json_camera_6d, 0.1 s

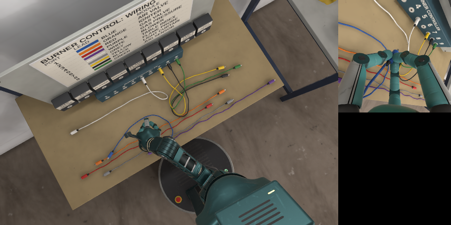R -95 46 1141, -15 -54 83, 79 -57 -23, 6, tips 0 -14 151, 4 2 148, -13 8 151. Base. Camera 1281, 0 -13 -99
{"arm": {"position": [-0.095, 0.046, 1.141], "rotation": [-0.592, -0.625, -0.508, 0.792, -0.566, -0.227], "gripper": 0.006, "thumb": [0.000, -0.014, 0.151], "index": [0.004, 0.002, 0.148], "middle": [-0.013, 0.008, 0.151]}, "base": [0.000, 0.000, 0.000]}

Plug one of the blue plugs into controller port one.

{"arm": {"position": [-0.157, 0.041, 1.162], "rotation": [-0.629, -0.514, -0.584, 0.728, -0.654, -0.208], "gripper": 0.000, "thumb": [0.000, -0.006, 0.147], "index": [0.001, 0.001, 0.147], "middle": [-0.003, -0.001, 0.145]}, "base": [0.000, 0.000, 0.000]}
